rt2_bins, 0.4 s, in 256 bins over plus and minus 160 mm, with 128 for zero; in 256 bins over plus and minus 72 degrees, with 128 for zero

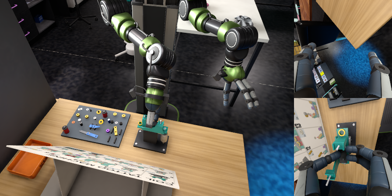R 541 103 975, 16 -1 -99, -99 3 -16, 10, tips 0 -13 129, 12 14 131, -12 14 131. L 413 404 1009, 61 33 -72, -63 -34 -70, 126, tips 0 75 145, 12 -74 147, -12 -74 147. Base. Camera 952 165 1533, -68 -13 -72, -20 98 1

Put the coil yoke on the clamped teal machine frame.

0 128 128 128 128 128 128 227 128 124 129 128 132 130 128 132 130 128 128 128 128 128 128 0 128 128 128 128 128 128 128 128 128 128 128 128
